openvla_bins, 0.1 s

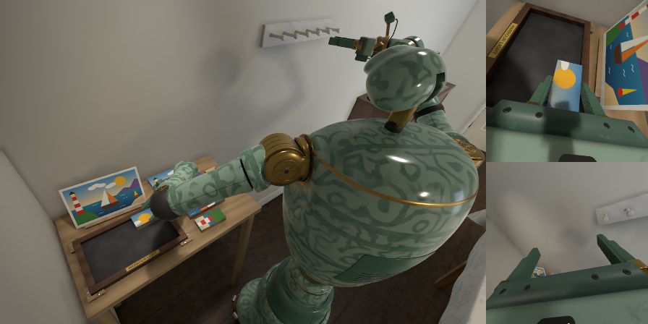R 304 -398 799, -89 -32 31, 43 -43 79, 110. L -354 192 918, -67 74 -1, -64 -57 52, 54. Camera 827, 11 -74 -66

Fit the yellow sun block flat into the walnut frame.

128 128 128 128 128 128 255 128 128 128 128 128 128 161
